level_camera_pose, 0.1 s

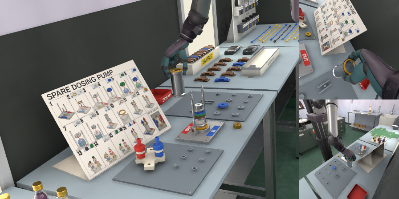R 55 389 1414, 0 100 -1, -100 0 -10, 43, tips 15 18 124, 24 75 125, 5 76 125, -10 42 56, -22 42 51. Base. Camera 1369, -4 32 95, 99 13 0
R514597603500600499400500490043t500500500i500500500m500500500r500500500l500500500 B500500500

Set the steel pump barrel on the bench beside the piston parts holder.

R514608613500600500400500491028t502527493i497484497m500485496r500499501
